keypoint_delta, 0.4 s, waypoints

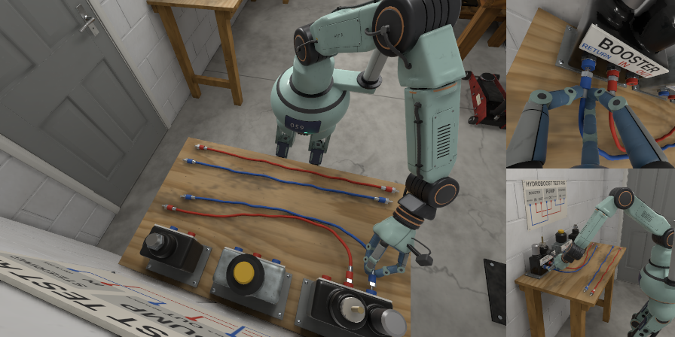R 248 680 80, -45 66 -60, -84 -10 53, 4, tips 0 -21 144, 5 0 148, -4 1 148. Base. Camera 1631, -7 86 50, 100 8 0

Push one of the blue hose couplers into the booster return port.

R497500493540504476460495526t500532479i455477446m543477447 B500500500
